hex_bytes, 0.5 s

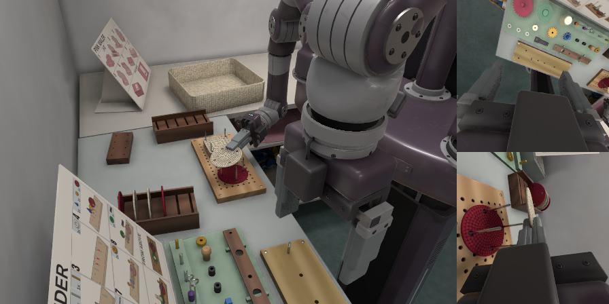R 15 605 876, -64 21 -74, -23 -97 -8, 4. L 99 298 269, 0 100 0, -51 0 86, 94. Base. Camera 718, 0 58 82, 100 -1 0

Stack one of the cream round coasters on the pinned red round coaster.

7EF7026E05FF81E6ADFF9800800800800800800000800800800
